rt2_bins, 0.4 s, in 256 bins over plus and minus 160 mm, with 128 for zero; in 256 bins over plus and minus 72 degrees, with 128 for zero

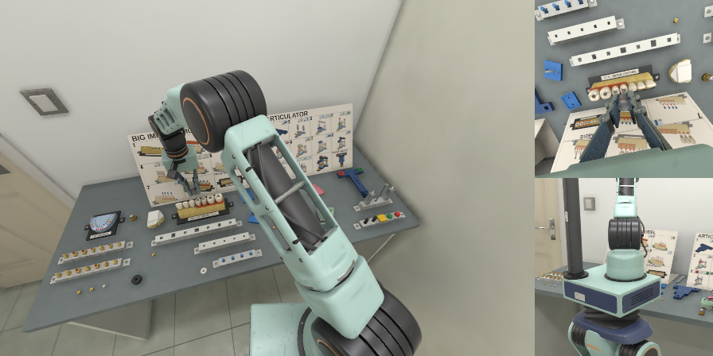R 492 391 139, 0 0 -100, -29 96 0, 16. Base. Camera -1 133 741, 67 -2 -74, -3 -100 0

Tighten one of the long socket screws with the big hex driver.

0 127 129 128 128 127 210 254 128 128 128
